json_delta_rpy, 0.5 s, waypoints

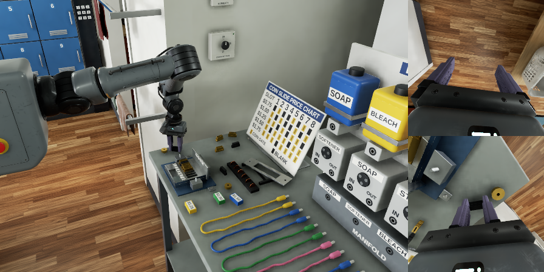R 237 -603 26, 0 0 -100, 57 82 0, 31. L 579 58 34, 0 0 -100, 0 100 0, 94. Base. Camera -916 -289 786, 80 -31 -51, -37 -93 -1

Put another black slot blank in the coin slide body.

{"right": {"position": {"x": -40.9, "y": 5.3, "z": 40.0}, "rotation": {"roll": -0.2, "pitch": -0.1, "yaw": 7.9}, "grip": 0.00}, "left": {"position": {"x": -0.4, "y": 0.0, "z": 0.3}}, "base": {"forward": -0.1, "left": 0.1, "turn_left": 0.0}}
